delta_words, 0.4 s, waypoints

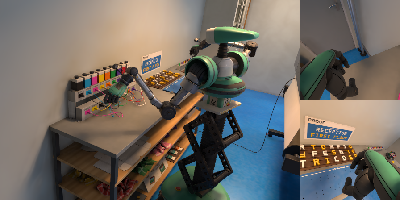R 407 434 2083, -24 97 9, -32 -17 93, 13, tips 17 27 106, 17 66 108, 7 44 74, -10 40 66, -21 39 60. L -183 560 1240, -30 95 13, 44 2 90, 17, tips 17 -24 106, 17 -70 107, 6 -44 74, -10 -40 66, -22 -39 59. Base. Camera 756, 4 39 92, 100 -9 0

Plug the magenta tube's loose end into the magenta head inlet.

done
